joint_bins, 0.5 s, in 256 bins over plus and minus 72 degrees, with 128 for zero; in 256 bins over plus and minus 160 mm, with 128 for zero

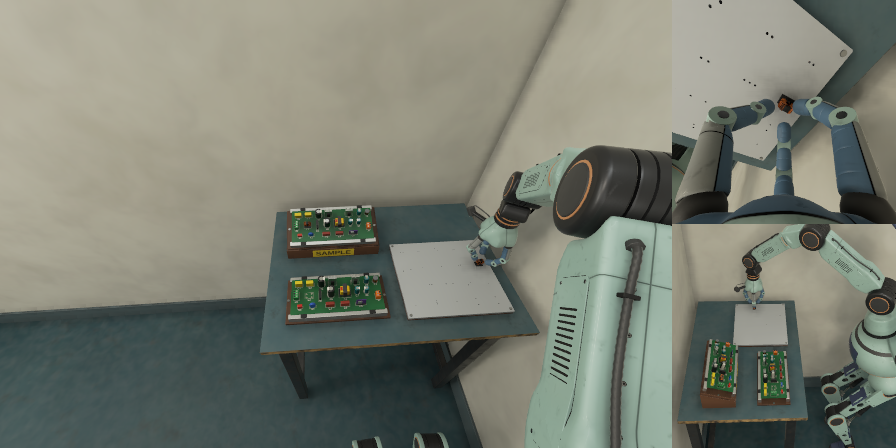R joints 27 41 82 6 48 60, 497 -263 42, 0 0 -100, 0 -100 0, 26, tips 0 -21 146, 18 10 146, -18 11 146. Torso joints 231. Base. Camera 55 204 685, 68 -5 -73, -7 -100 0

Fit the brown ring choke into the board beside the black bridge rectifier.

128 131 128 128 125 128 46 128 128 128 128 128 128 128 128 128 128 128 128 128
